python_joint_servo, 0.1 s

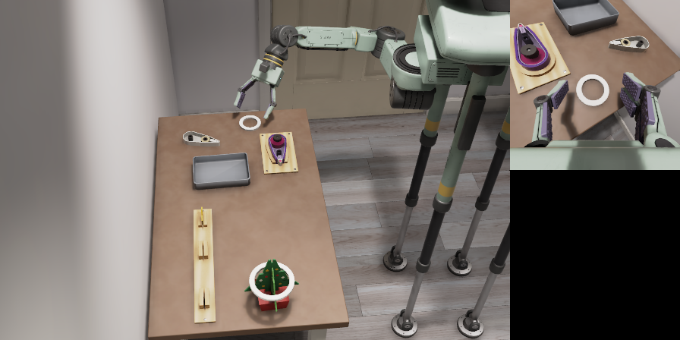R joints 92 75 -81 116 -69 67 -52, 676 -93 851, 37 65 -66, 91 -38 14, 86. Torso joints 599. Base. Camera 565 1381 2108, 5 -69 -72, -100 -6 -2
arm.servo_j([1.610, 1.303, -1.411, 2.032, -1.209, 1.161, -0.909])
arm.gripper.move(0.086)
torso.move(0.599)
base.move(0.000, 0.000, 0.000)

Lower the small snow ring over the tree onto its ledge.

arm.servo_j([1.602, 1.280, -1.452, 2.038, -1.250, 1.132, -0.908])
